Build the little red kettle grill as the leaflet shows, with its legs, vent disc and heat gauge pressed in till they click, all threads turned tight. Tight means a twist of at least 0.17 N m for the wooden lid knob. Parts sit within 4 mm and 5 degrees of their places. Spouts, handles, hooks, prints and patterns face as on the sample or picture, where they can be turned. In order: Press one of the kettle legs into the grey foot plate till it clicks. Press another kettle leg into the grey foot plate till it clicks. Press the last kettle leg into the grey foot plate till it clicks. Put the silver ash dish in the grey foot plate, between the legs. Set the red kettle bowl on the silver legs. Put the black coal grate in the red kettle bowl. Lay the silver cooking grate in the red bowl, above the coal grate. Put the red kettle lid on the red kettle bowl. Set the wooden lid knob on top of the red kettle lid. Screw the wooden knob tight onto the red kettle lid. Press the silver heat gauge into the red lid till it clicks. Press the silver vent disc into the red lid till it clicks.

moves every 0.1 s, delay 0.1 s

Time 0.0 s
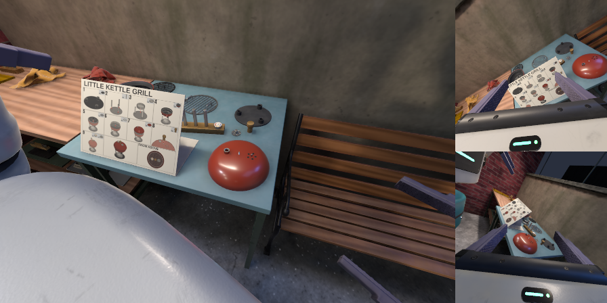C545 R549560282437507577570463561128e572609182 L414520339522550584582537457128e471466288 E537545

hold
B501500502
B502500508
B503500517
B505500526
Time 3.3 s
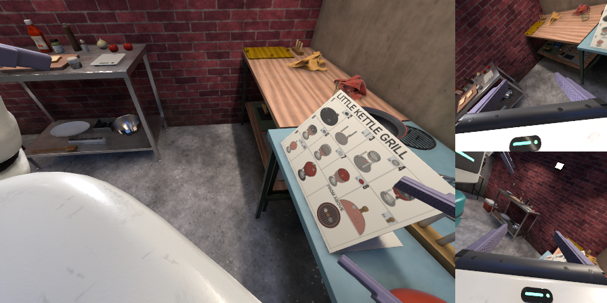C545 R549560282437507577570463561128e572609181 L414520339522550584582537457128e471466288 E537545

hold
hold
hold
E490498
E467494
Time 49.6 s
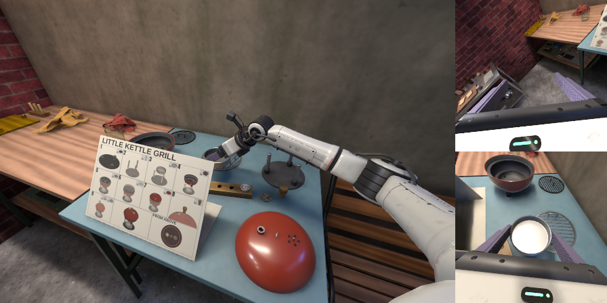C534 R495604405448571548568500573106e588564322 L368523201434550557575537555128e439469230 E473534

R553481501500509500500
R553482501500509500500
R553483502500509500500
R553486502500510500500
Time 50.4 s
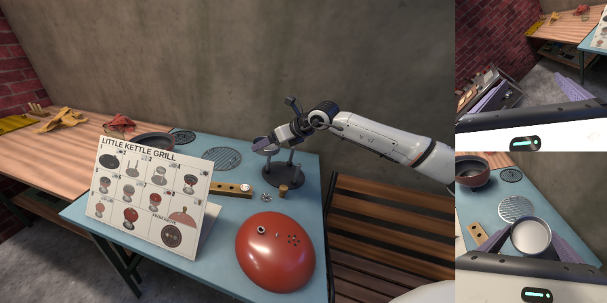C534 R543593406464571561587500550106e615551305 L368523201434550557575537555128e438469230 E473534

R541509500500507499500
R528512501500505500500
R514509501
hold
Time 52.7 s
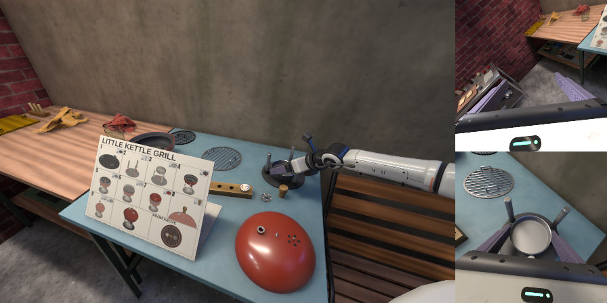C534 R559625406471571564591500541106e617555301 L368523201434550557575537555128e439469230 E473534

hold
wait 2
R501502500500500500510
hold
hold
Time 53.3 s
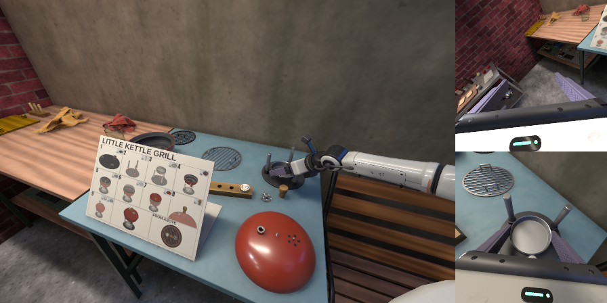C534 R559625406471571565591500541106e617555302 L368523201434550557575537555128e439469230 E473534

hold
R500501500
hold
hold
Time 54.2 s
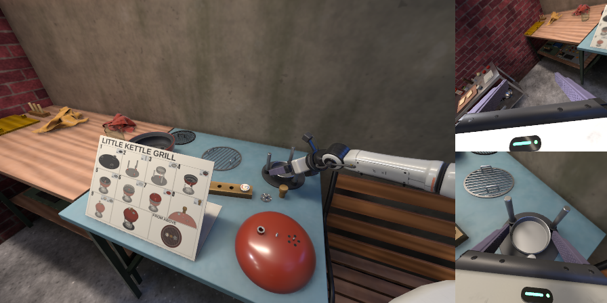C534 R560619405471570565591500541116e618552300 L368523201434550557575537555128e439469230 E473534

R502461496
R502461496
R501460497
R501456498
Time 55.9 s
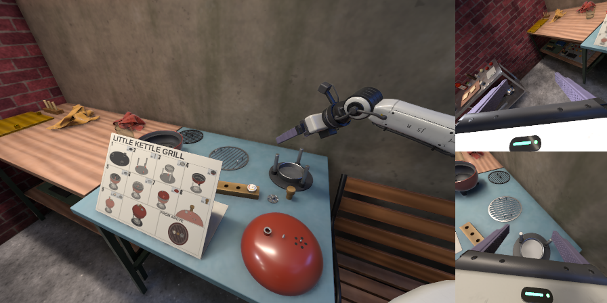C534 R560584403471571564591500541116e620543299 L368523201434550557575537555128e438469228 E473534

R499500500 B500500564
L500500499 B500500569
R499500500 B500500572
B500500572
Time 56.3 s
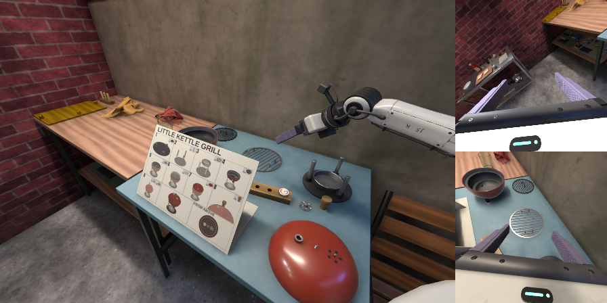C534 R560584403471571564591500541116e621543297 L368523200434550557575537555128e438469229 E473534

B500500569
B500500563
B500500555
B500500544
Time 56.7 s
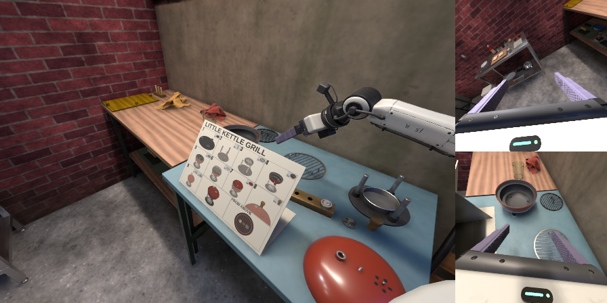C534 R560584403471571564591500541116e620543300 L368523200434550557575537555128e438469228 E473534

R501500500 B500500532
L500500501 B500500519
R502500500 B501500507
R502500500 L500500501 B506500500
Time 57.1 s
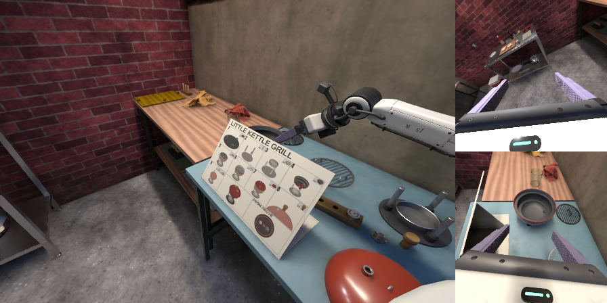C534 R560584403471571565591500541116e621543297 L368523200434550557575537555128e439469229 E473534

B515500499
B526500500
B535500500
R499501501 B543500500
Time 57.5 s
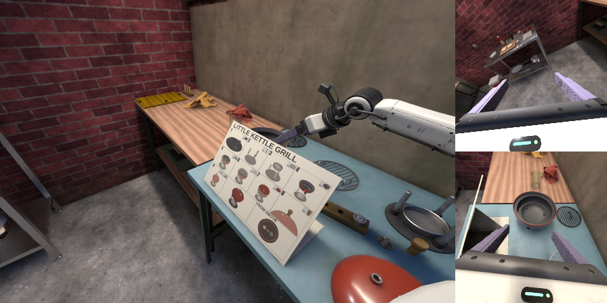C534 R561583403471570565591500541116e621543299 L368523201434550557575537555128e437469232 E473534

B550500500
B556500500
B560500500
B564500500
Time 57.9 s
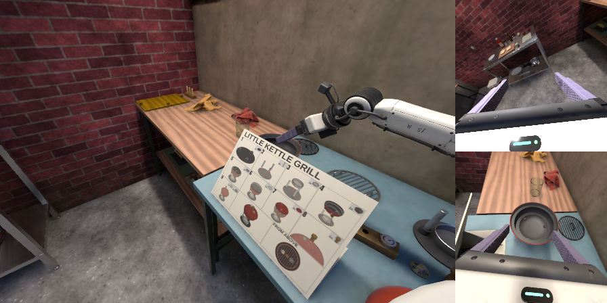C534 R561584403471571565591500541116e620543300 L368523201434550557575537555128e437469233 E473534

B566500500
B566500500
B566500500
B564500500
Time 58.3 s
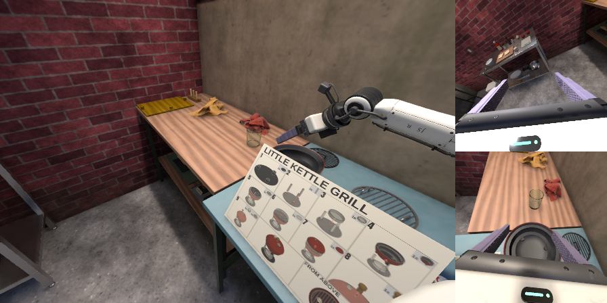C534 R561584403471571564591500541116e620543300 L368523201434550557575537555128e437469233 E473534

B560500500
B555500500
B549500500
B542500500
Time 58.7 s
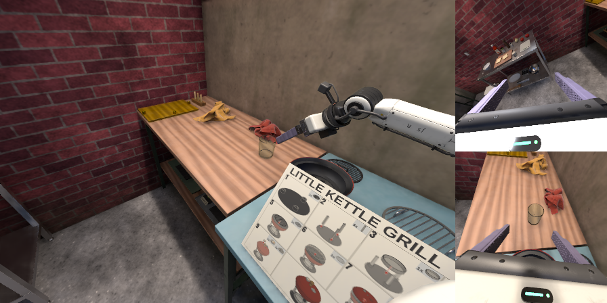C534 R561584403471571564591500541116e621543299 L368523201434550557575537555128e437469232 E473534

B534500500
B526500500
B516500500
B507500499
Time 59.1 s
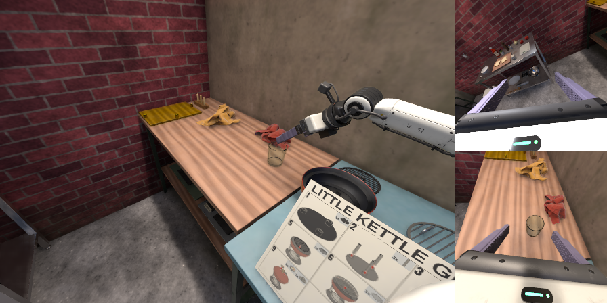C534 R561584403471571564591500541116e622543297 L368523201434550557575537555128e438469230 E473534

B501500493
B499500480
R501500500 L500500501 B499500465
R502501500 L500500502 B500500452
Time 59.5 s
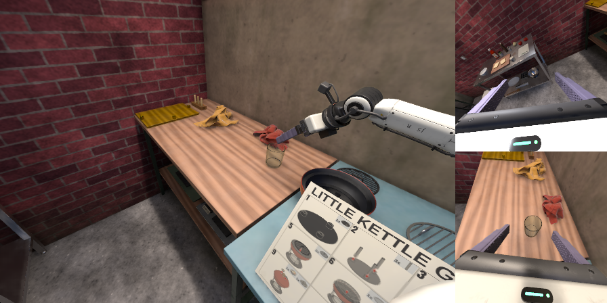C534 R561583403471571565591500541116e622543297 L368523201434550557575537555128e439469230 E473534

B501500442
R501500500 L500500501 B501500434
R501500500 B500500431
B500500431
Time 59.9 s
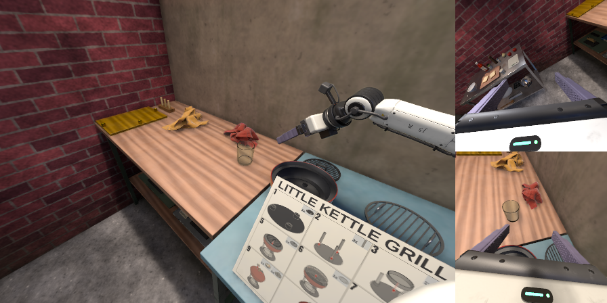C534 R561584403471571565591500541116e622542297 L367523201434550557575537555128e439469230 E473534

B500500435
B500500442
R499500500 B500500453
B500500466
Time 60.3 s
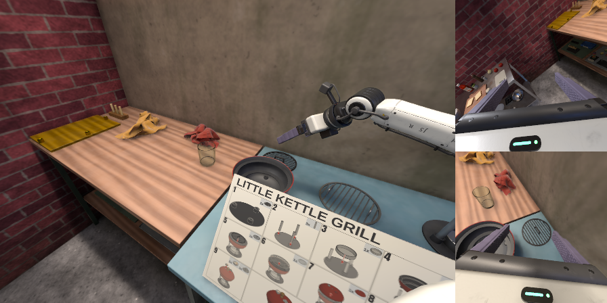C534 R561584403471570565591500541116e623542295 L367523201434550557575537555128e439469231 E473534

R498500500 L500500499 B500500480
L500500498
R498500501
hold
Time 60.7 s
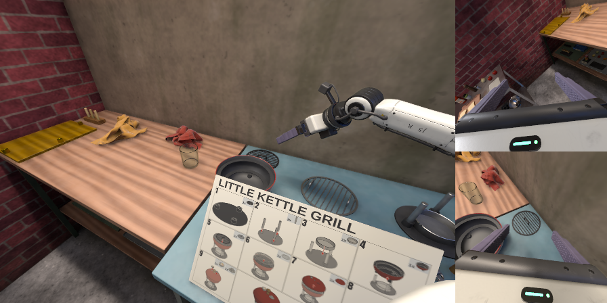C534 R561584403471571565591500541116e622543297 L367523201434550557575537555128e438469230 E473534

hold
hold
hold
E494500
E473499
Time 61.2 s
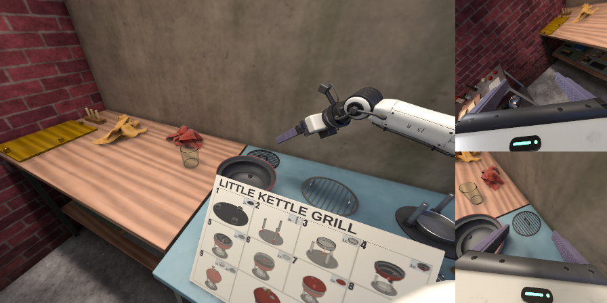C534 R560584403471571565591500541116e622543297 L367523201434550557575537555128e438469230 E473534

E441497
E410495
E391494
E390494
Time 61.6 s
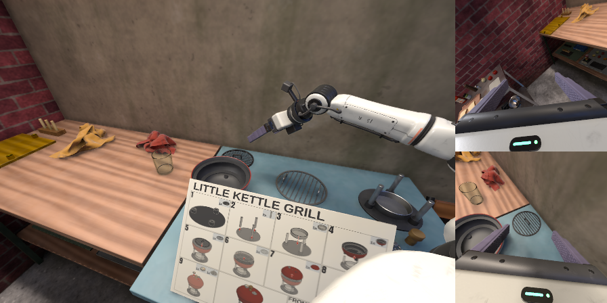C533 R513584413455571555577500564116e600543327 L381524167422550537558537573128e441469213 E458533

E408495
E441497
hold
hold
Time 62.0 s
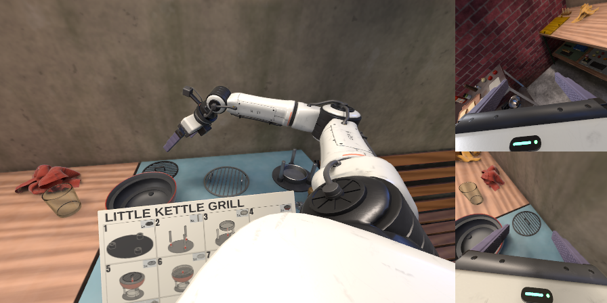C532 R449584406439571535550500587116e561543355 L411524129414550508529537588128e452470194 E437532

hold
hold
hold
hold
R501504493497503501460
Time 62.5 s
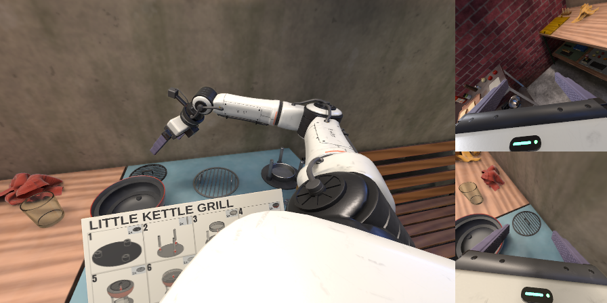C532 R443584404437571533546500589116e556543358 L415524125413550504526537589128e453470192 E435532

R501509486493506502460
R502513480491508502460
R502516476489510502500
R502517474487511503460
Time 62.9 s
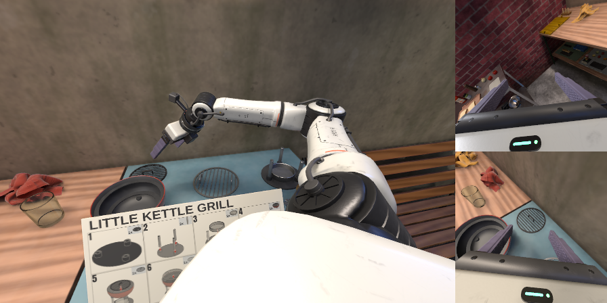C532 R443590395439573531557513581078e558542357 L415524125413550504526537589128e453470192 E435532

R503517474487511503468
R503517474487511502500
R502516474488511503500
R502516475488511503500
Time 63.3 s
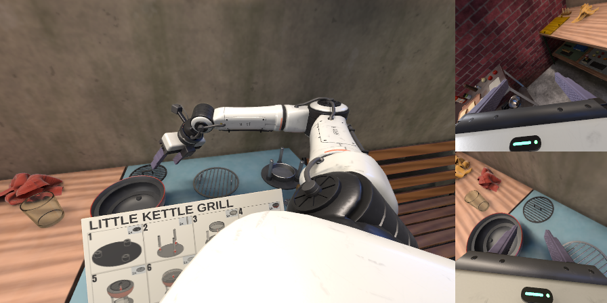C532 R444597384440576527569530566053e559541357 L415524125413550504526537589128e453470192 E435532

R502514478489510502500
R501511483492507501500
R501508488494504501500
R501504494497502501500
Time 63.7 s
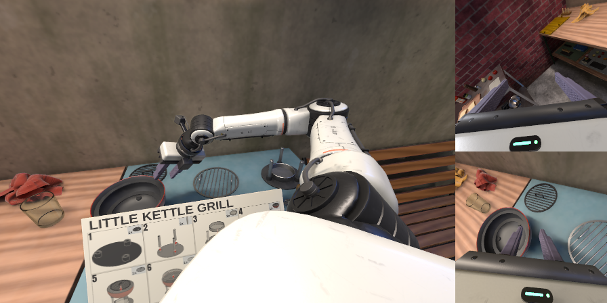C532 R445602376441577524574540553046e559541356 L415524125413550504526537589128e453470192 E435532

hold
hold
hold
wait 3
R495511498
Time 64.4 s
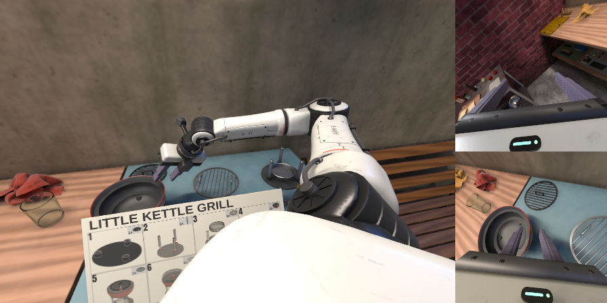C532 R445602376441577524575540553046e559541356 L415524125413550504526537589128e453470192 E435532

R491522496500499500500
R490527494
R491526494
R492521494
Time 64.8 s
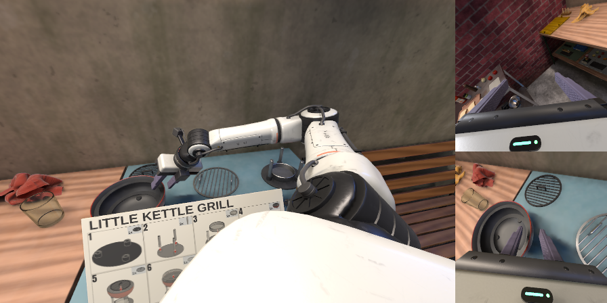C532 R441613373441577523574540554046e555548358 L415524125413550504526537589128e453470192 E435532

R494516495
R497509498
hold
hold
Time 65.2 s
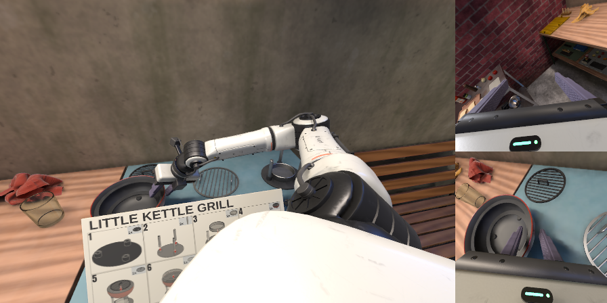C532 R439617372441577523574540553046e553551358 L415524125413550504526537589128e453470192 E435532

R500499500500500500460
R500499500500500500460
R500500500500500500460
hold
R500500500500500500471
hold
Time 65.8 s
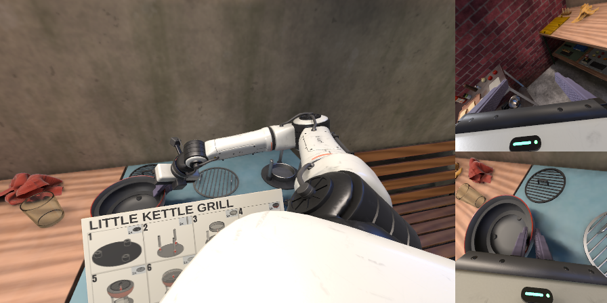C532 R440617372441578524575540553018e553551358 L415524125413550504526537589128e453470192 E435532

hold
hold
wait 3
R510490503
R522481508500501501500
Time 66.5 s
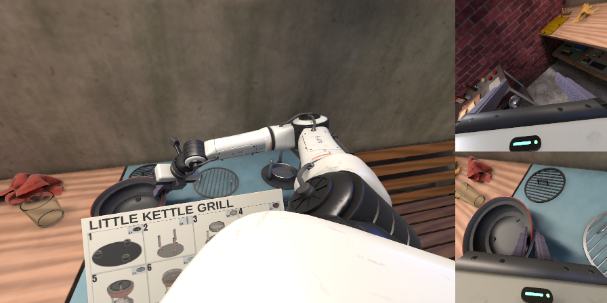C532 R440617372442578524575539554018e554549358 L415524125413550504526537589128e453470192 E435532

R533476513499503502500
R544479515499504502500
R549482517499505501500
R548483518499505501500e527455476
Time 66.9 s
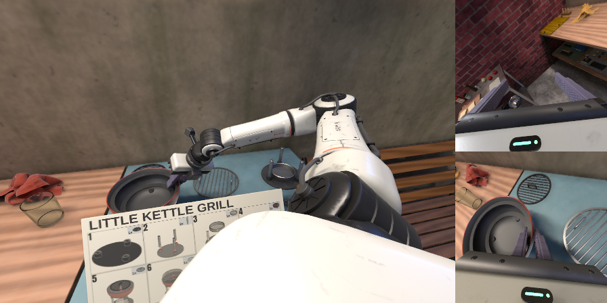C532 R457609378443578526577539551018e568528351 L415524125413550504525537589128e453470192 E435532

R548485518500505501500e525459473
R549484519500505502500
R549484518500504501500
R548483519500505501500
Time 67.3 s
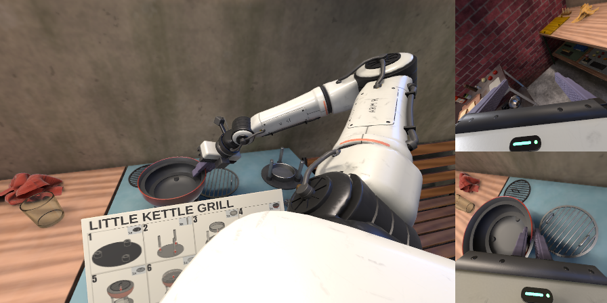C532 R479603386444578529579540546018e577511339 L415524125413550504525537589128e453470192 E435532

R549484519500505501500
R549484519500505501500
R549485518499505501500
R548485517499505501500
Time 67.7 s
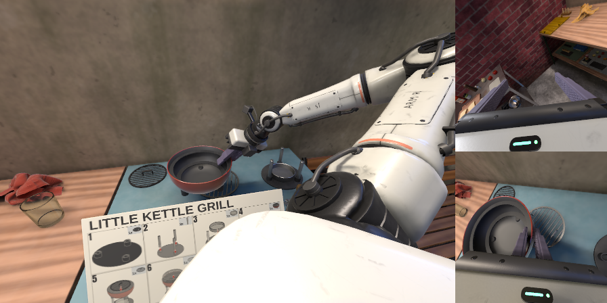C532 R500597394447578533582539541018e589511326 L415524125413550504526537589128e453470192 E435532

R548485517499504502500e524519475
R549485518500504502500e520519478
R549485518500505501500e516516481
R548485517500505501500
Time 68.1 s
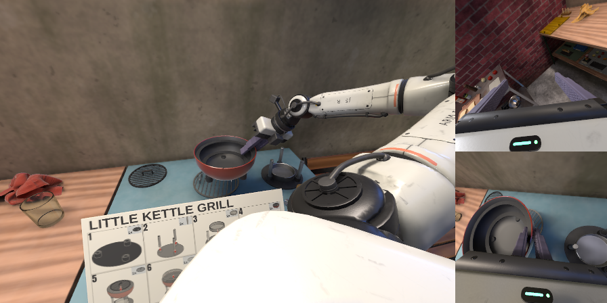C532 R520591401448578536584539537018e596517318 L415524125413550504526537589128e453470192 E435532

R548485517499505502500
R549486518499505502500
R549490518500505501500
R550494518500505501500
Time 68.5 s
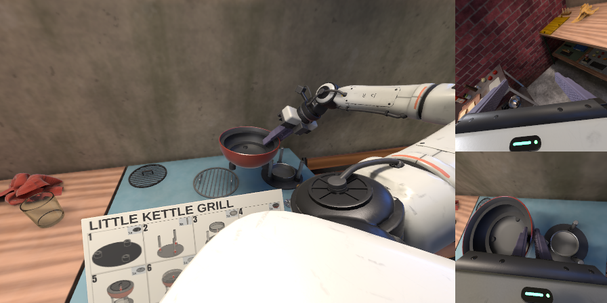C532 R544585410451578539587539531018e600523313 L415524125413550504526537589128e453470191 E435532

R550497518500505501500
R549499518500505501500
R549500518500505501500
R547500517500504502500
